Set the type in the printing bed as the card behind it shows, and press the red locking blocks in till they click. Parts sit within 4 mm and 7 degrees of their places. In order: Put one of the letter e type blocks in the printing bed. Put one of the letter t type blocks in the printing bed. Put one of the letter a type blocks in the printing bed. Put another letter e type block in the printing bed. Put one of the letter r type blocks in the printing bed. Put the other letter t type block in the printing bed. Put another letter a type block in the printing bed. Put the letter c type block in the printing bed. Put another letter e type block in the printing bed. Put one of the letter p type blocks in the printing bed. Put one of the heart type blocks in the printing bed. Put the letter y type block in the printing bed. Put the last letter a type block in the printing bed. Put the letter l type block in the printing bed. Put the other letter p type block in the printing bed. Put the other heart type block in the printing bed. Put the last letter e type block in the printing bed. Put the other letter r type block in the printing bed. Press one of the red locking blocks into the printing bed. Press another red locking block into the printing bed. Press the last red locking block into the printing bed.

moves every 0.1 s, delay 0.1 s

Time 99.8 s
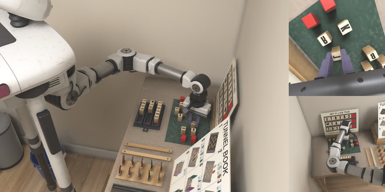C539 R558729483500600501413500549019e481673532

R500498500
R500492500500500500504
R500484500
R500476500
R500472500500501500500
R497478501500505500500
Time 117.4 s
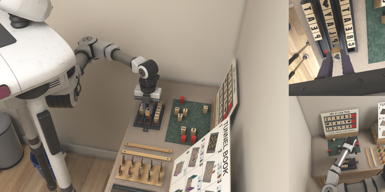C539 R506717493500600500598500478019e436668552

R500516499
R500519499
R500517500
R500514501
R500510502
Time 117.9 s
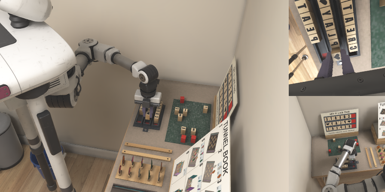C539 R506724493500600500598500479019e436671551

R501506502
R500504501
R500502500
hold
hold
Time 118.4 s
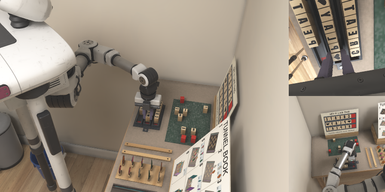C539 R507728494500600501598500479019e435673551

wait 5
R500500500501500500510
hold
R500500499500500500500
hold
hold
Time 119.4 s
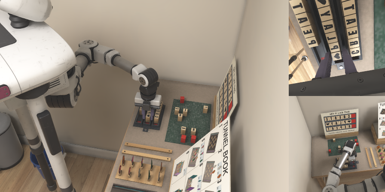C539 R507728494500600501598500479029e436672551

hold
R500494500
R500484501e502495499
R503480501500497500500
R508484502500492500500
R517490504500482500500
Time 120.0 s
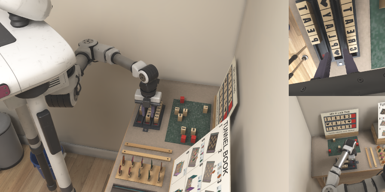C539 R507722494501600501598500480029e436671551

R529493508500470500500
R540495510500459500500
R549497512500451500500
R553498513500447500500e538500489
R554499513500446500500
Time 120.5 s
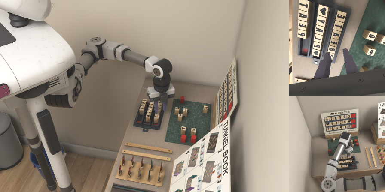C539 R523719497500600501593500537029e448668549

R551500512501448499500
R546502511501453499500
R536504509501463499500
R524507507500475499500
R513507504500486499500
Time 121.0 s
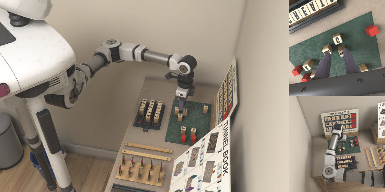C539 R548719503500600501533499594029e465667542

R505504502
hold
R500500500
hold
R500504500
R500510500
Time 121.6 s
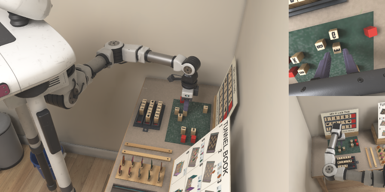C539 R551721504500600501521499598029e467668541

R500515500
R500516500
R500513500
R500509500
R500505500500500500483
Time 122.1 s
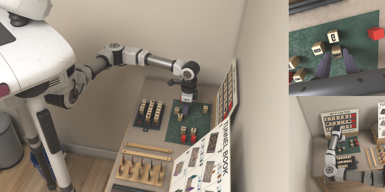C539 R551727504500600501521499598029e467671541

hold
hold
hold
hold
hold
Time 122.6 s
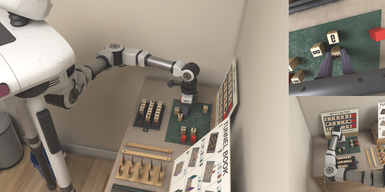C539 R551728504500600501521499598019e467672541

R500496500
R500488500
R500479500500500500504
R500473500e502489500
R496473500500503501500e500489501
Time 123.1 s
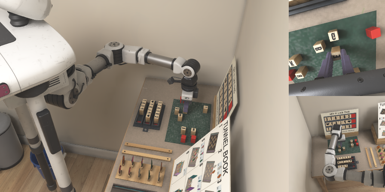C539 R551722504501600501521499598019e467670541

R490481500500508501500e493493504
R479488499500518500500
R465493497500530500500
R452496495500541500500
R442497495500548501500
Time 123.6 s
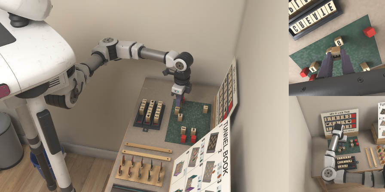C539 R540715503501600501551499586019e461666545

R437498495500553501500
R436500495499555501500e448507512
R439501495499552501500e449510509
R445503495500547501500
R456505496500537501500
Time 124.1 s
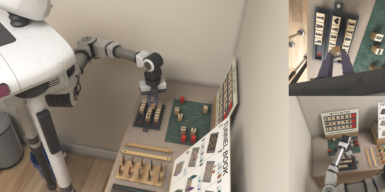C539 R509715501501600501599499511019e436668552

R471507497500525501500
R484508498500514501500
hold
R499501500
hold
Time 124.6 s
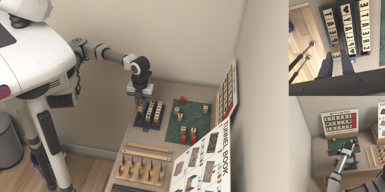C539 R498717500500600501598500479019e424670552

hold
R500508500
R500516500
R500520500499501500500
R500518501
R500514501
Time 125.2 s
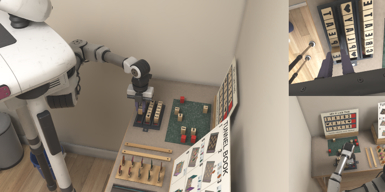C539 R498722500500600501598500479019e424673552

R500509502
R500506502
R500504501
hold
hold
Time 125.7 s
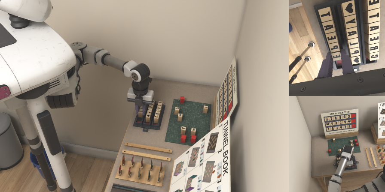C539 R498727501500600500598500478019e422675552

R500500500
hold
R500500500500500500510
hold
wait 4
R500498500
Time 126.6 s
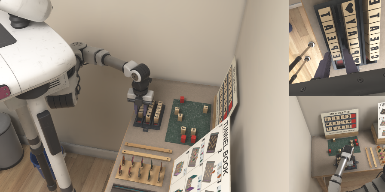C539 R498728501500600501598500478029e422675552

R500490500
R501481500500499500500e502492501
R506481498500495500500e508495501
R513487494500490500500
R525493488499481500500
